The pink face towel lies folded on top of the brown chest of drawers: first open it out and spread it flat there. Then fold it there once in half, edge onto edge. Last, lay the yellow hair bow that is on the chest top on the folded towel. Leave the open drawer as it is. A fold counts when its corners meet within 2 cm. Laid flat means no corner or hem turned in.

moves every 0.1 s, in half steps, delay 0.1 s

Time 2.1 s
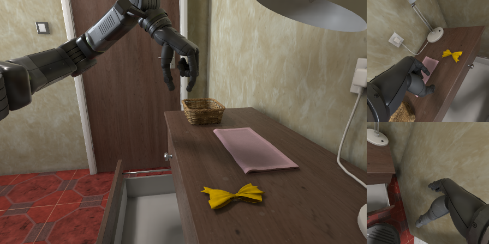C519 R437494272500600500580500441096t515488623i521606624m504606625r487607622l472604602e371456222 L499523382501600500407501536018t515477624i516432625m506456574r490460567l479461560e415507427

L553518549501484499500t500499500i500502500m500500501r500499500l500500499
L553518549501484499500t500495499i500504499m500501500r500500499
L554518551500484497500t501484496i502513496m500500498r500500498l500500498e524508496
L553518549500484497500t499500500i500499500m500499500r499500500l500500501
L553518549501484499500t501492498i501507498m500500499r500500499l500500499
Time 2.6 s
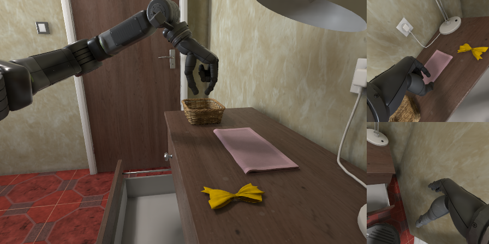C519 R437494272500600500580500441096t515488623i521606624m504606625r487607622l472604602e371456222 L514528395501600499403502523001t516466622i517443622m506457573r490460564l479461558e420507426

L553518549501482499500t499508503i498490503m500500502r500500502l500500501
L553518549501482499500r500500501
L553518549500484497500m500500501
L554520551501484499500
L553520549501484499500t500501500
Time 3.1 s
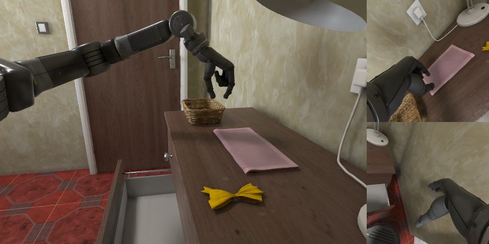C519 R437494272500600500580500441096t515488623i521606624m504606625r487607622l472604602e371456221 L528534409502600500400502509012t515472625i515434625m506456575r490460566l479461559e428508424

L553518549501484499500
L553516549500484497500
L551518548500484497500
L550522546501484499500
L544524538501488499500
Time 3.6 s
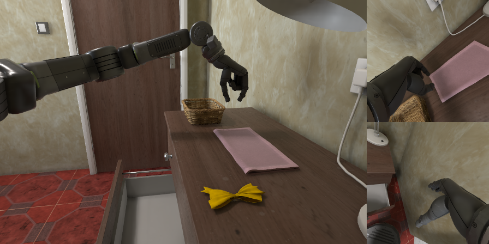C519 R437494272500600500580500441096t515488623i521606624m504606625r487607622l472604602e371456221 L542539422503600500400503495012t515473625i515434625m506456575r490460566l479461559e439511419

L538524531501490499500
L532526525501492499500
L529528519501494499500
L528532515501496499500
L525536512501496499500
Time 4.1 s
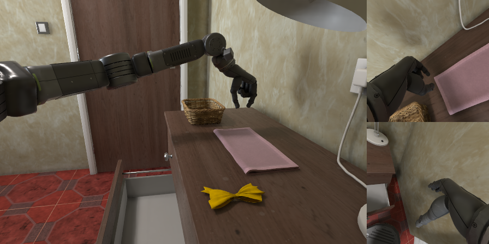C519 R437494272500600500580500441096t515488623i521606624m504606625r487607622l472604602e371456221 L551547429503600500401503487012t515473625i515434625m506456575r490460566l479461559e450516413

L521536508
L517532506
L510522502
L503512500
hold
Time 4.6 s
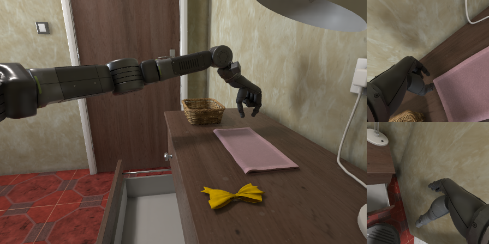C519 R437494272500600500580500441096t515488623i521606624m504606625r487607622l472604602e371456221 L556556431503600501401503486012t515473625i515434625m506456575r490460566l479461559e456520408

hold
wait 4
L496496498
L494494497
L494494497
hold
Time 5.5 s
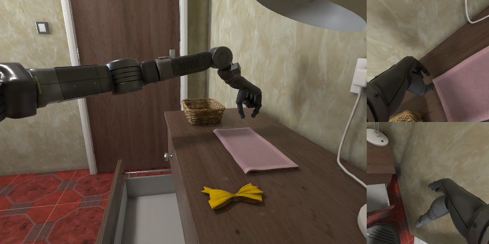C519 R437494272500600500580500441096t515488623i521606624m504606625r487607622l472604602e371456221 L556556431503600501401503486012t515473625i515434625m506456575r490460566l479461559e456520409

hold
L494510500
L493524501
L491532503
L493534501
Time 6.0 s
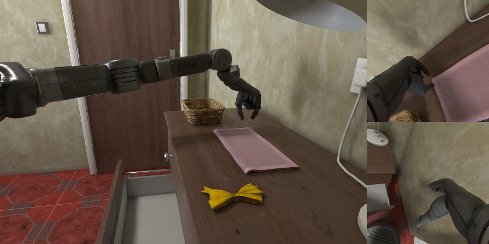C519 R437494272500600500580500441096t515488623i521606624m504606625r487607622l472604602e371456221 L556558431503600501401503486012t515473625i515434625m506456575r490460566l479461559e455519410

L494532500
L497526500
L497516500
L497510497
hold
